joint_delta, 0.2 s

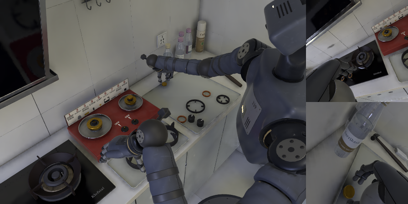R joints 27 42 -5 49 5 -95 109, 417 -666 46, 0 0 -100, -67 -75 0, 41, tips 15 18 124, 24 74 125, 6 75 125, -10 40 66, -21 39 60. L joints 63 46 -46 123 61 -91 38, 494 150 365, 0 0 -100, -91 41 0, 96, tips 15 12 123, 21 -106 124, 4 -106 125, -13 -107 122, -28 -104 102. Torso joints 804. Base. Camera 357 603 1026, 8 -73 -67, -100 -8 -3

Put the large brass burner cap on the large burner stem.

R501498498494498505501499t500499500i500500500m500500500r500500500l500501500 B500500500
